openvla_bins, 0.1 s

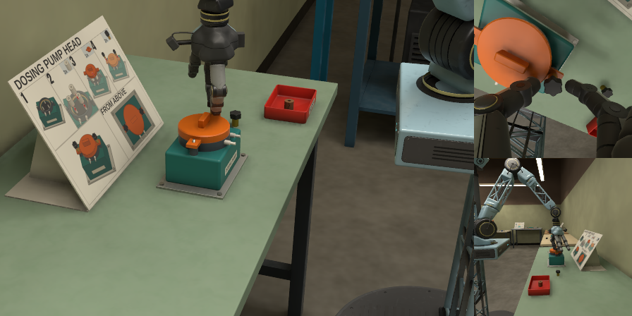R -51 -130 1696, -2 87 49, -19 -48 86, 36, tips 0 -31 175, 30 125 157, 0 28 178, -30 123 159. Camera 856, 3 -88 -48

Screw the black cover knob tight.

128 128 128 128 96 110 59 128 128 128 128 128 128 128 128 128 128 128 128
